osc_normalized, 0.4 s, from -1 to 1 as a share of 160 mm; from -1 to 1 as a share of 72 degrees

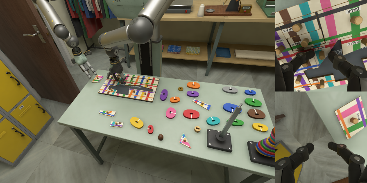R 320 -319 841, 0 0 -100, 33 95 0, 27, tips 0 -23 145, 23 102 129, 0 21 147, -23 102 129. L 301 -46 812, 0 0 -100, 22 98 0, 25, tips 0 23 145, 23 -94 137, 0 -20 147, -23 -91 138. Base. Camera 926 450 1478, -61 -35 -71, -42 90 -10

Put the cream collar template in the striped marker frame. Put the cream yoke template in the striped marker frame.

[-0.009, 0.042, 0.000, 0.000, 0.000, 0.000, 0.58, 0.000, 0.000, 0.000, 0.000, 0.000, 0.000, 0.000, 0.000, 0.000, 0.000, 0.000, 0.000, 0.038, 0.018, 0.125, 0.001, 0.001, 0.021, 0.58, 0.000, -0.008, 0.000, 0.000, -0.020, -0.021, 0.000, 0.000, 0.000, 0.000, -0.037, -0.026, 0.000, 0.000, 0.000]
